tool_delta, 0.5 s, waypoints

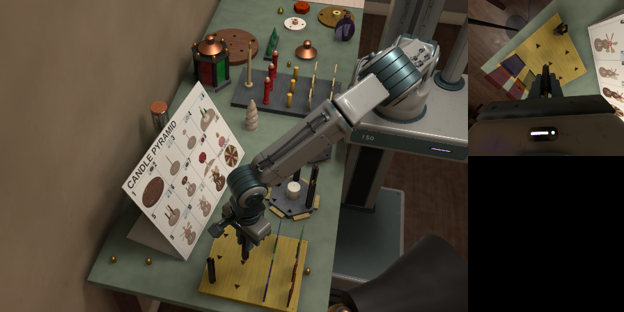R 23 999 585, 0 100 0, -72 0 69, 16. Base. Camera 1145, 0 76 65, 100 0 0

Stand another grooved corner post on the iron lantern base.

R315574503500499500484
